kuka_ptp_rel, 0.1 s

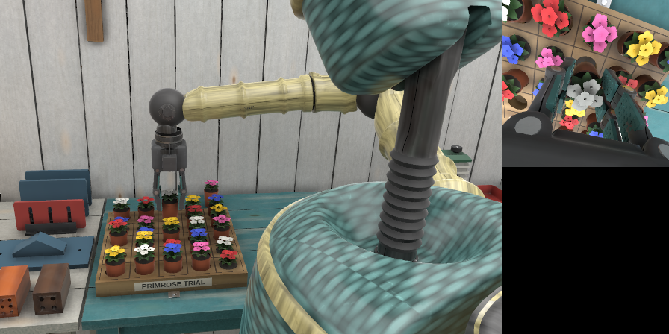R joints 112 36 72 99 106 83 -95, 758 -104 963, 0 0 -100, -43 -90 0, 38. Torso joints 545. Base. Camera -198 382 1475, 74 -56 -37, -59 -81 5

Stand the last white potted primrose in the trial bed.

PTP_REL {A1 -0.35, A2 -0.05, A3 -0.30, A4 0.14, A5 -0.37, A6 -0.50, A7 0.39}
GRIP(35.3)
